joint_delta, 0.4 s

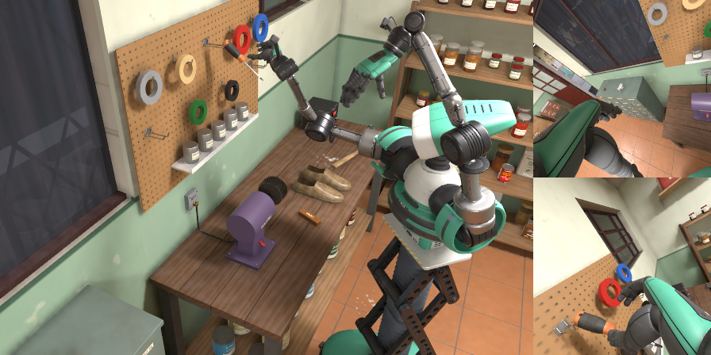R joints 89 47 -31 84 -34 -108 102, 434 -578 827, 58 -77 -24, -75 -63 21, 49, tips 15 15 125, 24 79 125, 6 79 125, -10 40 66, -21 39 60. L joints 162 -2 -91 39 -65 115 -135, 298 -20 880, 0 0 -100, -100 0 0, 96, tips 15 12 123, 21 -106 124, 4 -106 125, -13 -107 122, -28 -104 102. Torso joints 418. Camera 912 980 1408, -26 -77 -57, -95 31 2

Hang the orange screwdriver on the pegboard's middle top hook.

R491464539574434449417499t500500500i500500500m499499500r500500500l500500500 L499500500501500499501500
